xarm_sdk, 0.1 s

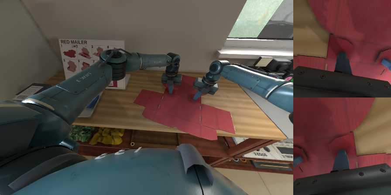R 598 -106 20, 1 15 -99, -1 -99 -15, 0. L 601 47 21, 1 -14 -99, -2 -99 14, 0. Base. Head 21 46. Camera 102 29 447, 65 25 -72, 35 -94 0
right.set_servo_cartesian([597.9, -106.0, 20.1, -171.5, -0.3, -0.6])
right.set_gripper_position(0)
left.set_servo_cartesian([600.6, 47.2, 20.6, 171.9, -0.5, -1.1])
left.set_gripper_position(0)
base.move(0.0, 0.0, 0.0)
head.move(20.6, 45.8)

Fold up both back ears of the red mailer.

right.set_servo_cartesian([597.6, -117.7, 37.2, -172.7, 0.0, -0.6])
left.set_servo_cartesian([601.6, 58.5, 37.6, 172.9, -0.3, -1.1])
base.move(0.0, -0.1, 0.0)
